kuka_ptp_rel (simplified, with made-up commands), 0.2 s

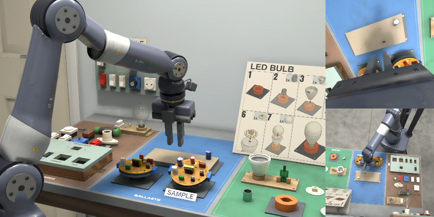R joints 14 26 84 5 63 148, 519 -100 92, 14 4 -99, 28 -96 0, 21. Torso joints 362. Camera -450 -854 561, 74 61 -29, 63 -77 -1

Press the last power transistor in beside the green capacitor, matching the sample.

PTP_REL {A1 -0.94, A2 7.75, A3 -8.40, A4 -3.17, A5 5.82, A6 2.10}
